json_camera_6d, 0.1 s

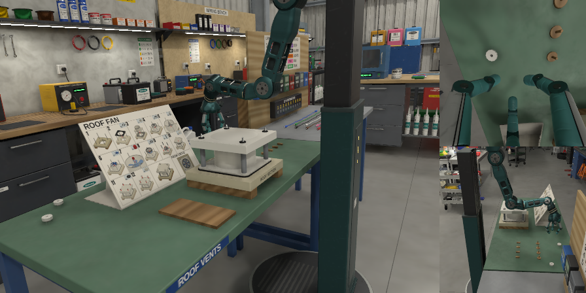R -38 -75 1592, 7 97 25, 39 20 -90, 47, tips 0 -34 153, 27 16 153, -26 15 153. Base. Camera 1233, -6 -96 -26
{"arm": {"position": [-0.038, -0.075, 1.592], "rotation": [0.917, -0.157, 0.365, 0.392, 0.204, -0.897], "gripper": 0.047, "thumb": [0.000, -0.034, 0.153], "index": [0.027, 0.016, 0.153], "middle": [-0.026, 0.015, 0.153]}, "base": [0.000, 0.000, 0.000]}

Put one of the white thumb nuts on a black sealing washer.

{"arm": {"position": [-0.047, -0.064, 1.635], "rotation": [0.925, -0.147, 0.351, 0.377, 0.216, -0.901], "gripper": 0.040, "thumb": [0.000, -0.030, 0.153], "index": [0.026, 0.016, 0.153], "middle": [-0.026, 0.015, 0.152]}, "base": [0.000, 0.000, 0.000]}
